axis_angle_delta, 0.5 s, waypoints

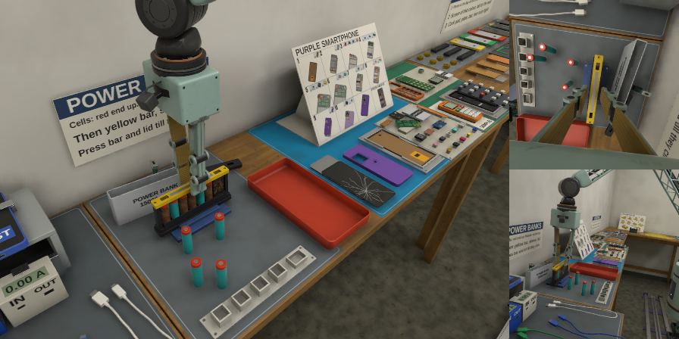R 767 459 114, 0 0 -100, 100 -1 0, 35. Camera 249 767 597, 58 -54 -61, -67 -74 3

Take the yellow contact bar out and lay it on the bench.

position: 0.0 0.0 0.0; gripper: 0.0
